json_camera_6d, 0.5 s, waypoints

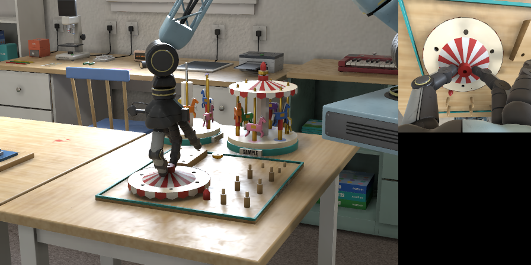R -80 80 1638, 4 95 30, 39 -29 87, 32, tips 0 -29 176, 30 125 157, 0 26 179, -30 125 157. Base. Camera 575, -1 -97 -26
{"arm": {"position": [-0.080, 0.080, 1.638], "rotation": [-0.918, -0.083, 0.388, 0.395, -0.293, 0.871], "gripper": 0.032, "thumb": [0.000, -0.029, 0.176], "index": [0.030, 0.125, 0.157], "middle": [0.000, 0.026, 0.179], "ring": [-0.030, 0.125, 0.157]}, "base": [0.000, 0.000, 0.000]}

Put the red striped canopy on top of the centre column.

{"arm": {"position": [-0.080, 0.069, 1.635], "rotation": [-0.918, -0.084, 0.388, 0.395, -0.293, 0.871], "gripper": 0.011, "thumb": [0.000, -0.011, 0.170], "index": [0.030, 0.117, 0.163], "middle": [0.000, -0.002, 0.168], "ring": [-0.030, 0.118, 0.163]}, "base": [0.000, 0.000, -0.001]}
